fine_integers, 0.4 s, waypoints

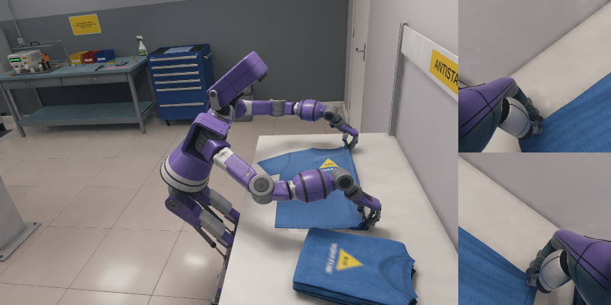R 700 -311 38, 0 0 -100, 100 0 0, 0, tips 16 36 125, 21 51 126, 6 50 125, -13 47 121. L 703 298 37, -1 0 -100, -100 1 1, 0, tips 15 -36 125, 21 -51 126, 5 -51 126, -12 -47 122. Base. Camera 466 -1424 939, -22 86 -46, 98 18 -11
70048,-31124,3752,-22219,-22147,-7,0,1555,3617,12470,2145,5063,12573,623,5023,12507,-1254,4743,12139,70280,29775,3720,22044,-22251,-116,0,1495,-3650,12473,2122,-5056,12571,516,-5140,12618,-1236,-4721,12193,0,0,0

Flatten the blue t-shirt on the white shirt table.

71790,-31076,2472,-22256,-22181,-38,0,2181,8071,9820,1787,2327,11062,466,3776,11743,-1241,4786,12109,72029,29801,2457,22081,-22284,-90,0,2170,-8100,9831,1813,-2369,11077,495,-3622,11768,-1236,-4712,12191,-9,22,0
